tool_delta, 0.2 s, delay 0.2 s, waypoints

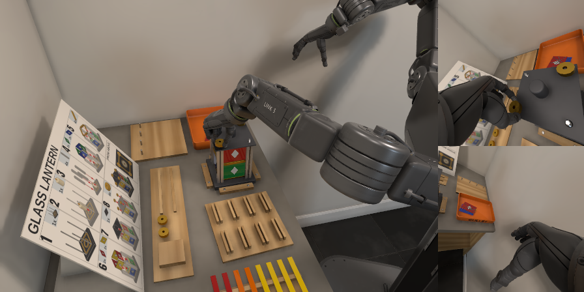R 283 444 960, 0 100 0, -85 0 53, 81, tips 13 -10 103, 18 89 104, 3 90 105, -11 90 102, -24 88 86. L -3 529 661, -1 100 0, 87 0 -50, 10, tips 10 -22 104, 20 -53 106, 6 -38 53, -9 -36 47, -18 -35 43. Base. Camera 695, -1 64 77, 100 1 0

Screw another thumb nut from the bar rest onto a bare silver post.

R500500500 L500499500500500499501t501502500i494498500m500500500r500501500l500500500 B500500500
